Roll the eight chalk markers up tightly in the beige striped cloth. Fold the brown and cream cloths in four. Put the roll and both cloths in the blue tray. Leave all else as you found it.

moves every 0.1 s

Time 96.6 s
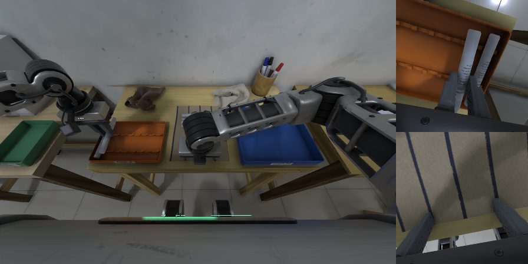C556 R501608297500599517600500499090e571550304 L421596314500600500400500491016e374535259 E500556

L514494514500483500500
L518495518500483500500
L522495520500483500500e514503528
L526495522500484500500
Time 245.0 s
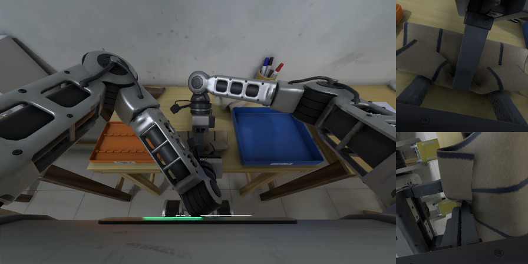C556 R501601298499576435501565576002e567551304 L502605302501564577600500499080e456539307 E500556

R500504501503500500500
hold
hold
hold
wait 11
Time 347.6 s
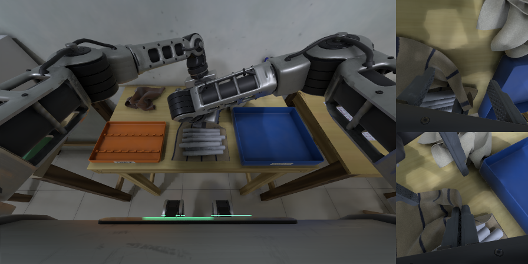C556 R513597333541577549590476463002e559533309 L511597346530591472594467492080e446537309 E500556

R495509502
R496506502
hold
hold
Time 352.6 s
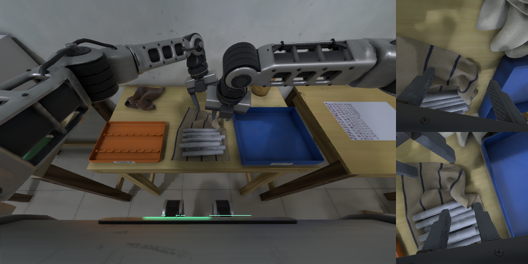C556 R519586323497597524599506488036e590528300 L511597346530591472594467492080e446537309 E500556

R522496497488492509500
R524497498487493509500
R525498498488493509500
R524498499489493509500
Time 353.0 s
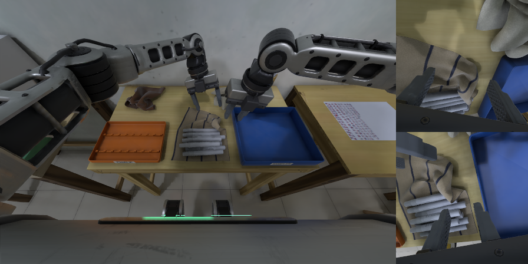C556 R530585322482598505598518497036e604530291 L511597346530591472594467492080e446537309 E500556

R516499499493495505500
hold
hold
R500500500500500500500
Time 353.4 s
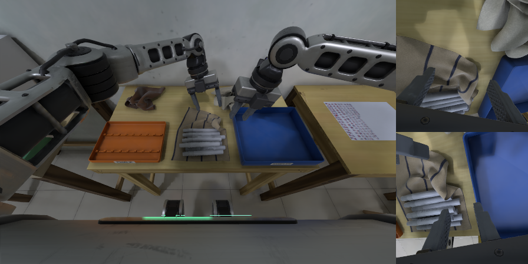C556 R532584322479598500598521499036e607530288 L511597346530591472594467492080e446537309 E500556

hold
hold
R499503503503493501500 L495499499501498501500
R498506505505485502500 L490498498502495502500
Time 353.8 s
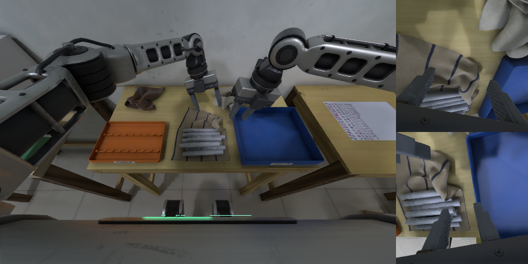C556 R532585322478598501598522504036e607531287 L510597346530592473594467492080e445537309 E500556

R498507506506482502500e501501499 L487498498502494502500
R498506506507482503500 L488498498501494502500
R499505506507482503500 L488498498501494502500
R499506506507482502500 L488498497502494501500
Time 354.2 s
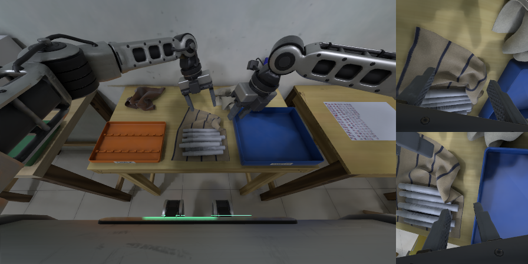C556 R531588325474596504592524532036e608532287 L505596345529593478595470500080e437535309 E500556

R498506506507482502500 L488498497502494501500
R498506506506482503500 L488498498502494502500
R498506506506482503500 L488497498501494502500
R498506505507482503500 L488497497501494501500
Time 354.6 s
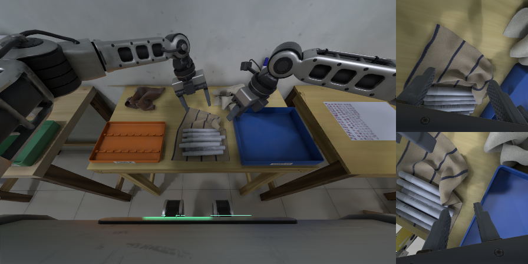C556 R531590327469595505579523557036e608534286 L500595344529594483596472508080e429533308 E500556

R498506506507482503500 L488498497502494501500
R499506506507483502500 L488499497502494502500
R498506506507483502500 L489498498501494502500
R498506506507482503500 L488497497501494501500
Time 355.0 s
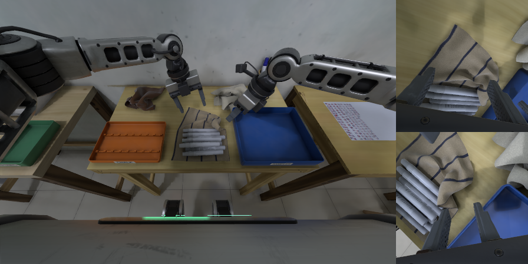C556 R530593330464593506560518578036e609536285 L495595343528595488595474516080e422531306 E500556

R498506506506482503500e499501501 L488498497502495501500
R498506505506482502500 L488498497502495502500
R498506506507482503500 L489498498501494502500
R498507505507482503500 L488498498501494502500
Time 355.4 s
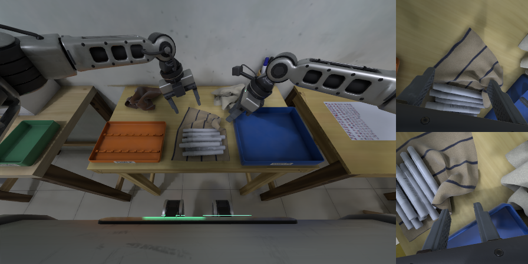C556 R529595332459591504536512592036e608537286 L490593342527596493594475524080e417529304 E500556

R498506506507482503500 L488498497502494502500
R498505506506482502500 L488498497502494501500
R498506506506482502500 L488498498502494501500
R498506505506483502500 L489498498501495501500
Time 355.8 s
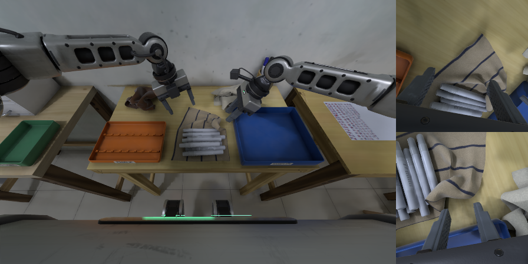C556 R528598335455589501510504599036e607540287 L484592340525597498592477531080e411528302 E500556

R499504503504490502500 L494499498501497501500
L498500499
hold
hold
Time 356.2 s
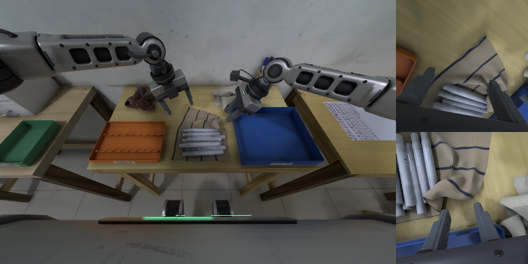C556 R528599336453588500501500600036e606541287 L483592340525597500591477534080e410527301 E500556

L503502506499493501460
L507504511499485502460
L509506512499482503460
L508507511499483502460
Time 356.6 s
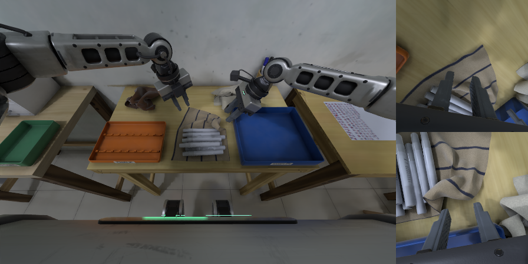C556 R528599336453588500501500600036e606541287 L486594344521598503583480552012e414527303 E500556

L507507511499483502500e514497506
L507508510499483502500
L507507510499483502500
L506508509499482502500
